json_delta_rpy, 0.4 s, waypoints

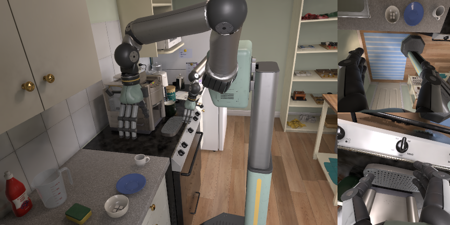R 381 -338 75, 32 -1 -95, -29 95 -11, 90, tips 0 -55 145, 23 52 147, 0 52 146, -23 52 147. L 314 468 439, 0 0 -100, 0 -100 0, 126, tips 0 76 145, 23 -74 147, 0 -74 147, -23 -74 147. Base. Camera -53 1098 790, 33 -85 -41, -94 -33 -9

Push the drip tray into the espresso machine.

{"right": {"position": {"x": 20.2, "y": 15.6, "z": 1.9}, "rotation": {"roll": -11.4, "pitch": -2.5, "yaw": 27.6}, "thumb": {"thumb_x": 0.0, "thumb_y": 0.1, "thumb_z": -0.2}, "index": {"index_x": 0.0, "index_y": 0.4, "index_z": 0.0}, "middle": {"middle_x": 0.0, "middle_y": 0.2, "middle_z": 0.0}, "ring": {"ring_x": 0.0, "ring_y": 0.4, "ring_z": 0.0}}, "left": {"position": {"x": 0.0, "y": 0.1, "z": 0.0}}}
